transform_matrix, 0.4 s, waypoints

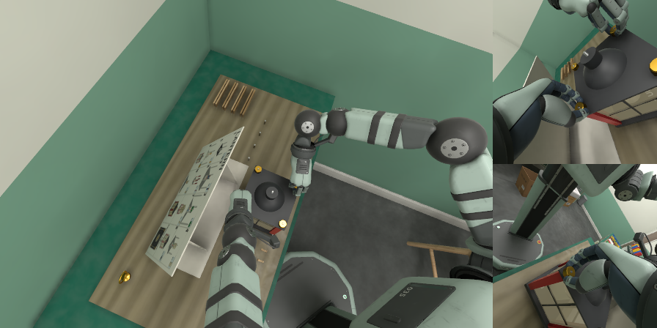R 467 -21 189, -6 4 -100, -83 56 7, 13, tips 9 26 103, 20 50 105, 5 53 105, -8 35 47. L 495 152 190, 6 -4 -100, -82 57 -7, 12, tips 17 -27 104, 20 -52 105, 4 -52 105, -8 -36 47. Base. Camera 388 274 880, 28 -27 -92, -53 -85 8
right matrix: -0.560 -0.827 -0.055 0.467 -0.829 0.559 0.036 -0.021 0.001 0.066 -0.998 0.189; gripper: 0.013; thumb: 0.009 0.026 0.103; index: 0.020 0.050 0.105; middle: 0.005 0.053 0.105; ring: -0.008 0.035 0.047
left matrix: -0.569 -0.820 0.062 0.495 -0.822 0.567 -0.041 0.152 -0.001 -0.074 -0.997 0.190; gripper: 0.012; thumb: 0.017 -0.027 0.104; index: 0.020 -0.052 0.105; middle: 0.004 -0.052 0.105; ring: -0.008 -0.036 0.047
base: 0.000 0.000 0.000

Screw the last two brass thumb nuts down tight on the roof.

right matrix: -0.643 -0.764 -0.053 0.466 -0.766 0.641 0.040 -0.020 0.003 0.067 -0.998 0.189; gripper: 0.000; thumb: 0.021 0.050 0.093; index: 0.018 0.040 0.101; middle: 0.004 0.040 0.099; ring: -0.009 0.036 0.046
left matrix: -0.570 -0.819 0.059 0.494 -0.821 0.569 -0.040 0.152 -0.001 -0.072 -0.997 0.188; gripper: 0.000; thumb: 0.008 -0.049 0.095; index: 0.018 -0.040 0.101; middle: 0.004 -0.041 0.100; ring: -0.008 -0.037 0.047
